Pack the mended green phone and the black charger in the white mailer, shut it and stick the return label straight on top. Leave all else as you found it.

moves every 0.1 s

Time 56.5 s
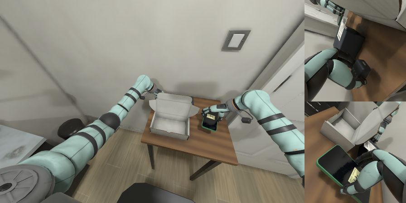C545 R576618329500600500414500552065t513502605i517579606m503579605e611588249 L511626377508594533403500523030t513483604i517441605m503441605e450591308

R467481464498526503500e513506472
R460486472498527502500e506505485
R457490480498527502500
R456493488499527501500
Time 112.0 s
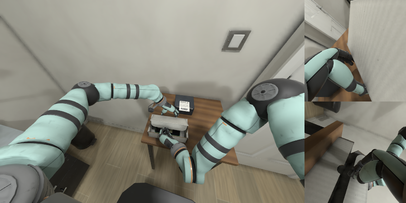C545 R514618312520544587406483530000t510540601i517538604m503540603e566540287 L521628342500600500401500515068t514501604i518421605m503420605e436559319

R497488481495506511500t500473502i504525504m498526504e513506499
R496487480494508515500t499471502i503528503m498523504 Lt502499501
R495485480493510518500t500481501i501519501m500514501 Lt501499500
R496484481493513521500i500511498m500511498 Li499500500
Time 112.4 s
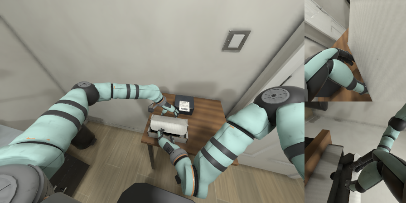C545 R512613304519557580416468543035t510514603i520561609m501563607e573546286 L521628342500600500401500515068t515501605i519421605m503420605e436559319

R498484486493515521500i499506498m502506499e521531494 Lt500499500i499499500
R499484492492516520500t501500501m501501500e517528493
R500485498491517519500i499501498m501498500e516527492
R501486502491518519500e513526491 Lt499499500
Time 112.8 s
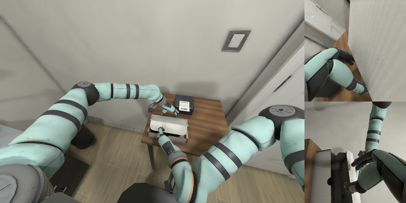C545 R512607300518572567442453566042t511512604i519566607m503568606e581559283 L521628342500600500401500515068t514501605i518420605m503420605e436559319

R501486503491518518500e510525492
R501486505492517517500t501501501i499500500m500498500 Lt499500499
R502489508491518516500i499500500
R504492512491520515500
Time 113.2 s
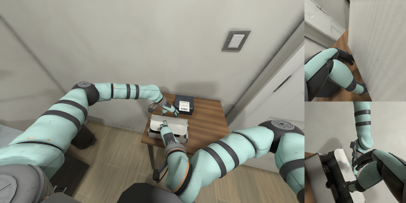C545 R512602303513585551476453585040t512513605i518566606m503566606e584571279 L521628342500600500401500515067t513500604i518420605m503420605e436559319

R505495516491521514500t501500500e496521494 Lt500501500
R505497519491520512500
R505498518491518511500
R504499514492516509500
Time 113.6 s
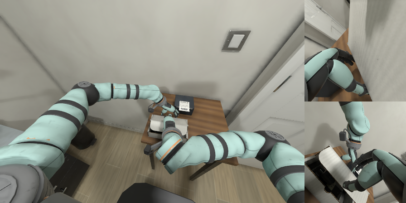C545 R514602310509594534511465593040t513513605i518566606m503565606e582580277 L521628342500600500401500515068t513501604i518420605m503420605e436559319

R503499507496510505500
R501498501
hold
R500498498
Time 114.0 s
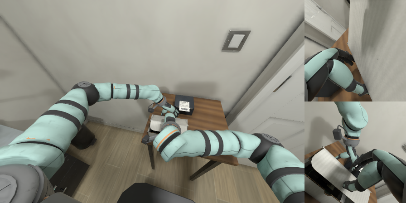C545 R515602313507595529521470593040t513513605i518566606m503565606e580582276 L521628342500600500401500515068t513501604i518420605m503420605e436559319

R500499498
R501503500
R502507501501499501500
R502508501503499500500
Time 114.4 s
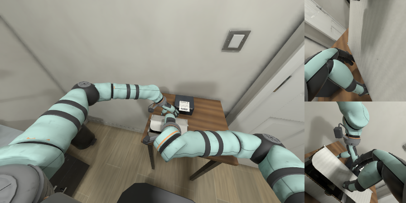C545 R515604313507595530521469593040t513513605i518566606m503565606e581582276 L521628342500600500401500515068t513501604i518420605m503420605e436559319

R501507500505499499500
R500507501507500499500
R500508501508500498500
R501507502508500498500
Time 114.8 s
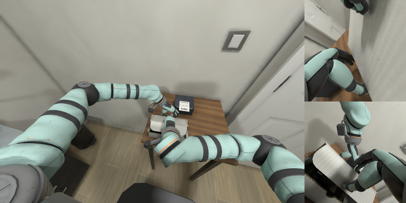C545 R515608315508592539519460590041t513512605i518566606m503565606e582583275 L521628342500600500401500515068t513501604i518420605m503420605e436559320

R502507503507500499500
R502506505t500501500
R502505507499500500500t500502500
R502504508495500501500e503486505
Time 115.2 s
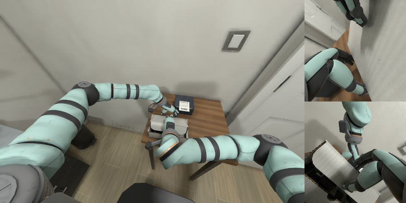C545 R516611317509590544519455588041t513512605i518566606m503565606e582582276 L521628342500600500401500515068t513501604i518420605m503420605e436559320

R502504507494500501500
R501502504496500501500
Rt500503500
R501499500
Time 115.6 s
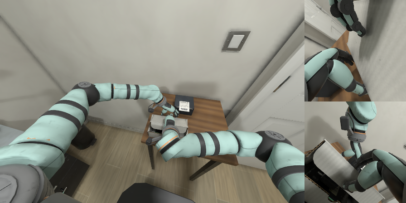C545 R516612319508592538519461590042t512511605i518566606m503565606e583579277 L521628342500600500401500515068t512501604i517420605m503420605e436559320

Rt501504499
hold
Rt501505499
R500503499499500500500
R500507498t501505500 Lt501500501
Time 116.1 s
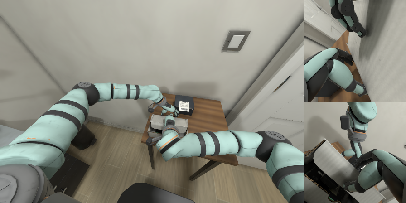C545 R516613319508592537519462590041t512512604i518566606m503565606e583579277 L521628342500600500401500515068t512501604i517420605m503420605e436559320

R500509496501500500500
R500509495504499499500
R500509495504499499500t501504500
R499508494502500500500
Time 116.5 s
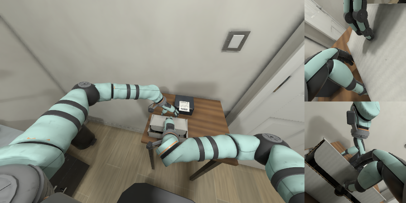C545 R516617318508591541518459589041t513513604i518566606m503566606e583582275 L521628342500600500401500515069t512502605i517420605m503420605e436559320

R499508492495500501500m501500499e499502500 Li501501500
R498507490488500503500e501499501 Lt502499500
R498507491487500503500t500505500i500498499m501497499e502499500
R499508493490500502500t500504500i500497499m500498500e501499499 Lt501499499
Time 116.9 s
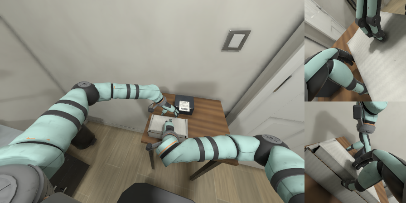C545 R515621314506596529519471594039t513516604i518567605m504568605e583582275 L521628342500600500401500515067t513501605i518421605m503420605e436559319

R500507495494500501500t499498500i500499500m500497500 Lt500500499i500499500
R500506497t499496500 Lt499501500
R500504498m499496500 Lt499501500
Ri500499500m499496500
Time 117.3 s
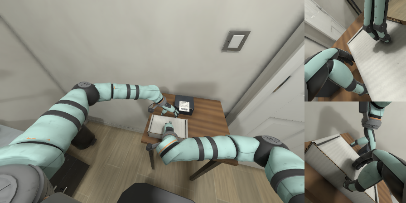C545 R515624313505597524519475595041t513514604i518566605m504568605e583583275 L521628342500600500401500515068t513501605i518420605m503420605e436559319

Rm499496500
Rm500496500
R501498499t500503500i500497500 L500497499t500502500i499498500m500498500
R502488499t500505500i500495500m500495500 L500488500
R504478500502500500500i500495500m500495500 L500477500i500499500
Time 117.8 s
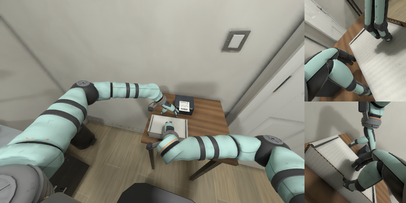C545 R516620313505597524519475595034t513516604i518562605m503563605e584583275 L521625342500600500401500515071t513503604i517418605m503419605e436558319

R513479505507501499500t500504500i500495500m500495500 L500468499
R522486511511501498500t500503500i500496500m500495500e518488498 L497463498500501500500e495478501
R526492516513501497500t500501500i500499500m500499500e520486497 L481469496
R525495519515502497500t500507499i500495499m500498499e517488497 L464478494500502500500
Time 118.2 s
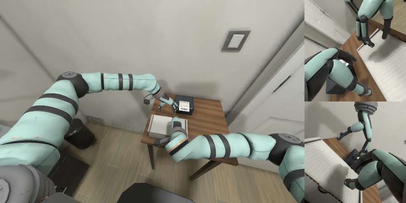C545 R525615320508591540520459589027t513519604i518558605m503559605e590578274 L515611341500600501401500516072t513503604i518419605m503419605e430549319

R522496522516502496500t500501500i500499500m500499500e513489498 L454487493499503500500
R520497524515501496500t500505499i500496499m500498499e510490499 L451494493499503501500
R519498525515500496500t501513497i500491498m500495499e507490500 L456497493499503501500
R520499525515500497500t500499500i500502500m500500501e505491500 L464498494
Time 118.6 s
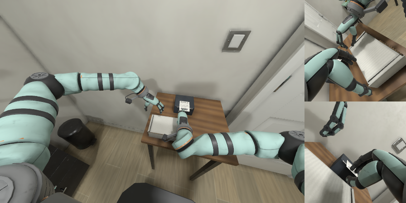C545 R535614332514579560518439577012t513528603i518551604m503556604e595574273 L496609339500600501402500520072t513503604i518419605m503419605e414546313

R520502524514500497500t500495501m500501501e503494500 L475498495
R520505523512500497500e501497501 L485498496499501500500
R517507518510500498500e499500501 L493498497
R512506512507501499500
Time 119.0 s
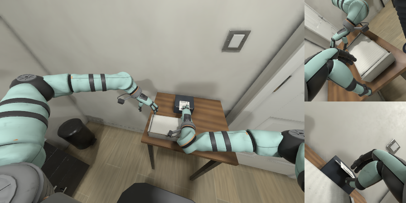C545 R542617341517567572516426566024t513521604i518558605m503557605e596572273 L490608338501600500402501521072t513503604i518419605m503419605e407545310

R506503505
R502500500501500500500
hold
hold
